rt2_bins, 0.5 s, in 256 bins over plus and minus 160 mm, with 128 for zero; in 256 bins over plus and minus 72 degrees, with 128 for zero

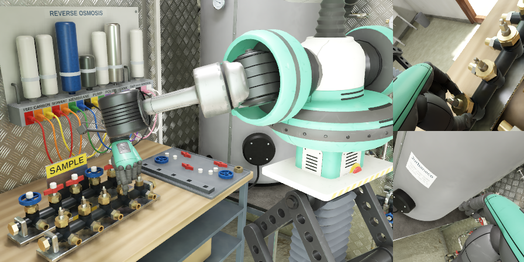R 264 -355 486, -1 0 -100, 88 -48 -1, 96, tips 15 -12 123, 21 106 124, 4 106 125, -13 107 122, -28 104 102. L 409 356 85, 0 0 -100, 99 -14 0, 15, tips 17 -26 124, 15 -67 125, 6 -45 62, -10 -43 56, -22 -42 51. Base. Camera -505 753 597, 77 -56 -32, -58 -81 1

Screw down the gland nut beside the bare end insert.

0 128 128 128 128 128 128 0 128 128 128 128 128 128 128 128 128 128 128 128 128 128 128 128 128 128 128 128 128 197 129 147 132 126 108 132 128 128 129 128 128 129 128 128 128 128 128 128
